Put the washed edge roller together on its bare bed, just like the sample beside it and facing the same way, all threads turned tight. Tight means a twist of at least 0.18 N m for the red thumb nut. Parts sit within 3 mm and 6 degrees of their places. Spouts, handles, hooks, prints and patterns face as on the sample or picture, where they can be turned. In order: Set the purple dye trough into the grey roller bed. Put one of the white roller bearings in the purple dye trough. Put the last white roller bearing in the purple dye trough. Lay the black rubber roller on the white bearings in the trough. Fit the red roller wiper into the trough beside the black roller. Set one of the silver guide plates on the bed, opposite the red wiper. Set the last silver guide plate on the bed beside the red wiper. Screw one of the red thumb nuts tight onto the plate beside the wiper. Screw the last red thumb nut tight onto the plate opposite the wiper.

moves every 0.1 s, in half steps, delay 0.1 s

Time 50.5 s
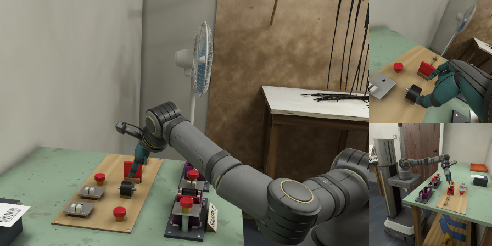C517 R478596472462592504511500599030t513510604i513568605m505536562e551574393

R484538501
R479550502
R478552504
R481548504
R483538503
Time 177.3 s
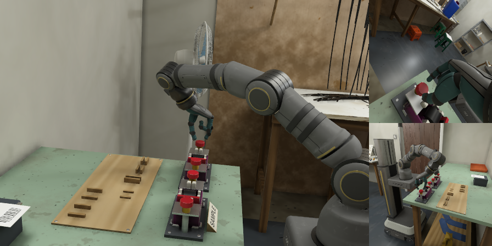C517 R521589527498600507595500530020t507517603i514562605m506537554e556536461

R512456489514418507500t505494501i499505500m500500506
R516458484515416510500m500500505
R521460480514416512500t502499500m500499504
R527462475513416513500
R533464474510416514500t501500500
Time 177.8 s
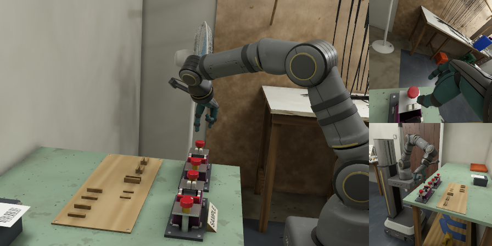C517 R524581525487598512568500573028t512511604i513567605m506536561e571520451

R536468469509416516500
R539472468507416515500
R541476468506416516500
R543480466503416517500
R544480467500422517500
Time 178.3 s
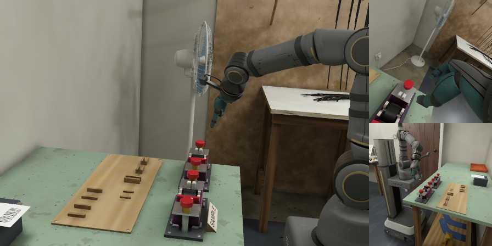C517 R531575519471596504516501599028t512511604i513567605m506536562e596511440

R541480468501430516500
R535484473499450512500
R526488479500468507500
hold
hold
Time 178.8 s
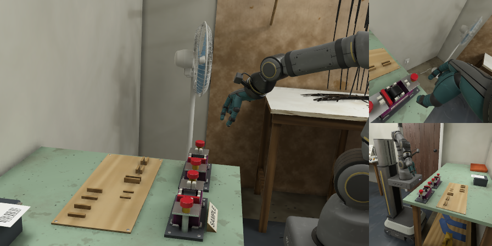C517 R538571512463592491477500597028t512511604i513567605m506536562e615512435

hold
R500500500
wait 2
R492502494501500498500t501501500i500499500
R483506486501498496500t501507500i500493500
R467512470502496489500t500502500i499498500
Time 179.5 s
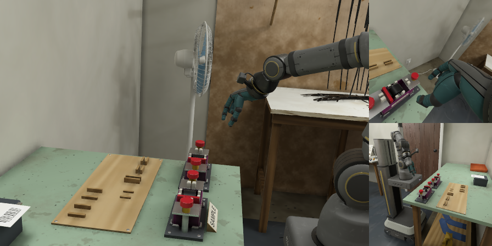C517 R538572511463593491476500597027t513511604i513567605m506536562e616512434

R450520456504492481500t500505500i500495500
R434526440508488471500t499500500i500501500
R424530434512484465500
R424534431513482463500t500499500
R428538436512482465500
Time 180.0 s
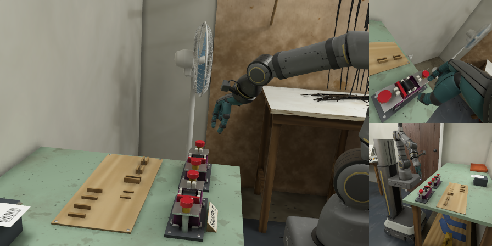C517 R529575503477597493471500596022t512515604i513563605m506536562e610511435

R438544445511484469500
R448548455510486475500
R465554469507490483500
R479558481
R490554490
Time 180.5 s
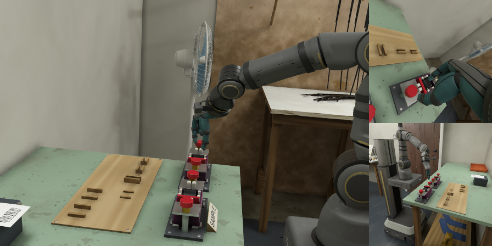C517 R518585492499600499461500592023t513515604i513564605m506536562e597511438

R496546495
R498536499
R500528500500500500500
R499518502
hold
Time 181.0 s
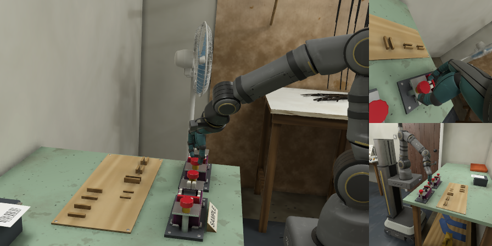C517 R517594491500600500460500592023t513515604i513564605m506536562e593511439

hold
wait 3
Rt500503500i500497500
Rt500508500i500492500
Rt500512500i500488500
R500500500t500506499i500494499
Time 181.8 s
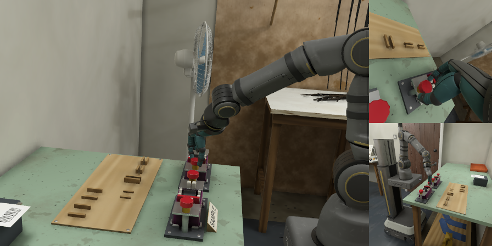C517 R517594491500600500460500592016t513519604i513559606m506536562e593511439

Rt501512497i501489497m500500498
Rt502520493i503482493m500500497
Rt502521493i503480493
Rt502523492i503479492m500500497
Rt502522493m500500497
R499500502500504500500
R499500502500510500500m500500497
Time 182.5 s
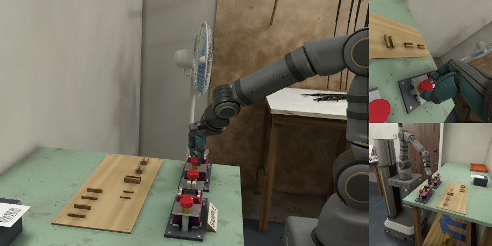C517 R517595491500600500460500592011t513522604i512555605m506536557e593511439

R499500502500518500500
R499500502500524500500
R501500503500530500500m500501498
R501500503500534500500
R501500503500538500500
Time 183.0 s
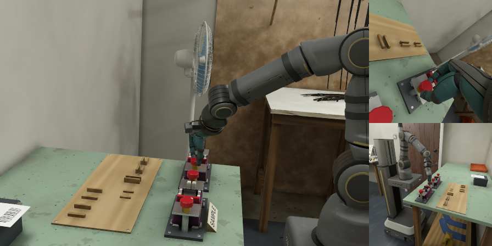C517 R517595491500600500471500596011t511522604i512555605m506536555e591511439

R502500501501538498500
R502500501501538498500t507523492m500501499
R502500501500538500500
R502500501500532500500
R502500501500524500500t511523493
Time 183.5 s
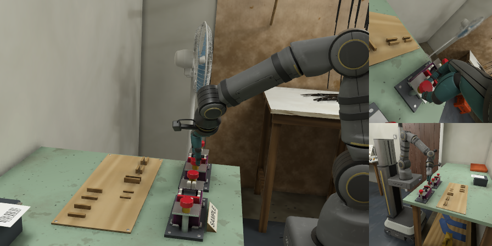C517 R517595491500600500495500600011t507522604i513555605m506538553e586512440

R502498501500518500500
R503500499500516500500
R500500500500498500500t513523492i503481493
hold
hold
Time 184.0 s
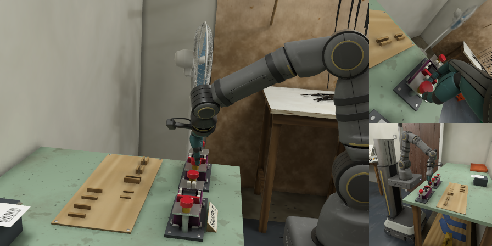C517 R517595491499600500507500600011t506522604i513554605m506538553e584513440

hold
Rt513524492i503482494
Rt509516496i502488496
R500498500t502504499i500497499
R499496502500500500500t500499500i499500500
R502488501501498503500t500498500i499501500
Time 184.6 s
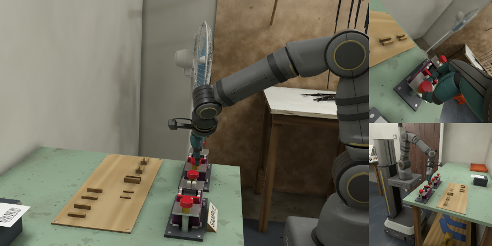C517 R517594491500600500503500600013t506521604i513556605m506538553e585513440

R502478501501496506500t501498500i500502500
R503462502500494510500t501498500i500502500
R505452503500490514500t502493500i500507500m500499502
R510442510499486519500t503491500i500510500m500500505
R519438518498484521500t504492500m500500505
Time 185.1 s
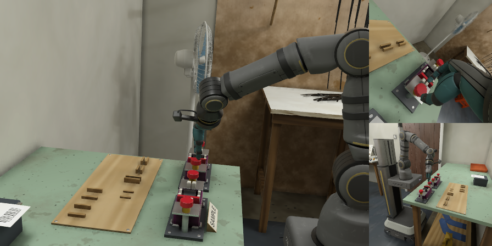C517 R518587492492600500498500600022t508515604i512562605m506537554e592511439

R530442528497484522500t504496500m500500505
R538448536497484522500m500500504
R549456546499484523500m500499504
R561462556497482525500
R568466566497482525500m500499502
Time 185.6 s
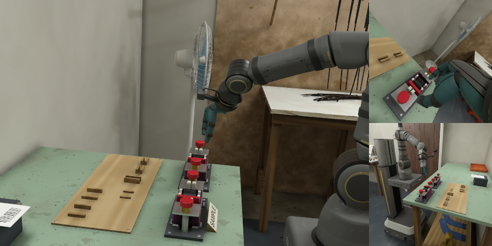C517 R525577499477597497487500599029t512511604i512567605m506537561e606511435

R572472569496482524500
R565476564495484521500
R555482555497488515500
R539488539
R526492525499496504500
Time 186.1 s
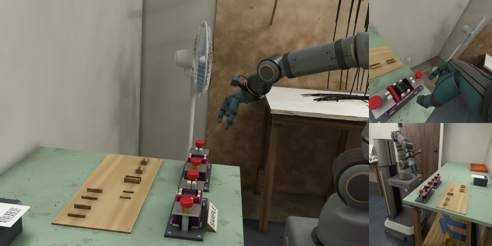C517 R536572510465593491477501597028t512511604i512567605m506536562e615512435

hold
hold
R501498503
hold
hold
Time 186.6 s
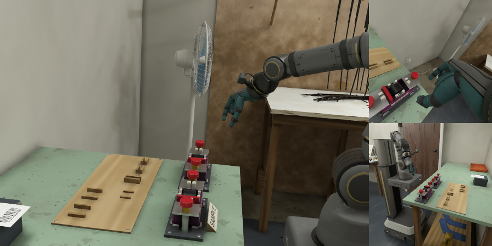C517 R539572512464593491476500597028t512511604i512567605m506536562e617513436

hold
hold
hold
hold
hold
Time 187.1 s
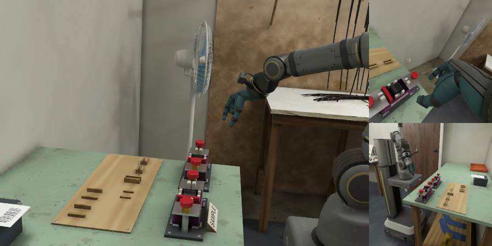C517 R539572512464593491476500597028t512511604i512567605m506536562e617513436

done
